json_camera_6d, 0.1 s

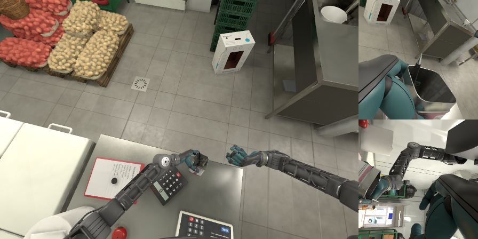R 236 147 704, -76 -51 40, -63 43 -65, 16, tips 17 25 107, 17 68 108, 6 44 74, -10 41 66. L 110 244 799, 75 62 23, -38 69 -62, 67, tips 15 -6 124, 21 -88 125, 4 -88 125, -12 -88 121. Base. Head -3 69. Camera 964, 0 -36 -93
{"right": {"position": [0.236, 0.147, 0.704], "rotation": [-0.164, 0.744, 0.647, -0.630, 0.426, -0.649], "gripper": 0.016, "thumb": [0.017, 0.025, 0.107], "index": [0.017, 0.068, 0.108], "middle": [0.006, 0.044, 0.074], "ring": [-0.010, 0.041, 0.066]}, "left": {"position": [0.110, 0.244, 0.799], "rotation": [0.540, -0.380, -0.751, -0.375, 0.690, -0.619], "gripper": 0.067, "thumb": [0.015, -0.006, 0.124], "index": [0.021, -0.088, 0.125], "middle": [0.004, -0.088, 0.125], "ring": [-0.012, -0.088, 0.121]}, "base": [0.000, 0.000, 0.000], "head": [-0.051, 1.200]}

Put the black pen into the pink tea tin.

{"right": {"position": [0.284, 0.144, 0.696], "rotation": [-0.167, 0.743, 0.648, -0.628, 0.426, -0.651], "gripper": 0.016, "thumb": [0.017, 0.024, 0.106], "index": [0.017, 0.069, 0.107], "middle": [0.006, 0.043, 0.074], "ring": [-0.010, 0.040, 0.065]}, "left": {"position": [0.103, 0.257, 0.802], "rotation": [0.483, -0.272, -0.832, -0.422, 0.760, -0.494], "gripper": 0.053, "thumb": [0.018, -0.044, 0.117], "index": [0.020, -0.066, 0.123], "middle": [0.005, -0.077, 0.123], "ring": [-0.011, -0.083, 0.121]}, "base": [0.000, 0.000, 0.000], "head": [-0.053, 1.200]}
